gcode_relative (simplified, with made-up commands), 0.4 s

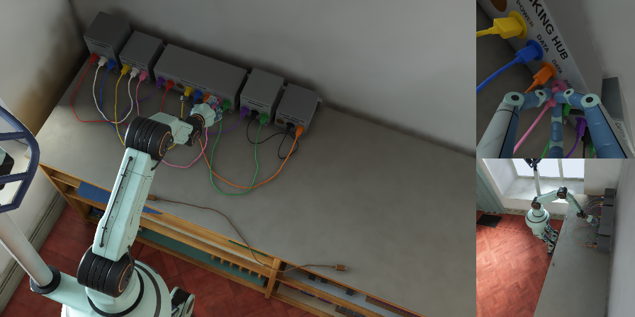R 711 -1 877, 85 -4 -53, 22 -88 42, 8, tips 0 -14 144, 5 3 141, -13 10 145. Base. Camera -199 -447 2512, 40 15 -90, 36 -93 0

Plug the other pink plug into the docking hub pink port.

G91 G1 X4.0 Y-2.2 Z-3.2 A0.0 B0.0 C0.0 S0.0
M100 (thumb) 1.0 -0.7 2.1
M100 (index) -12.9 -7.0 -10.6
M100 (middle) 1.8 7.9 3.4
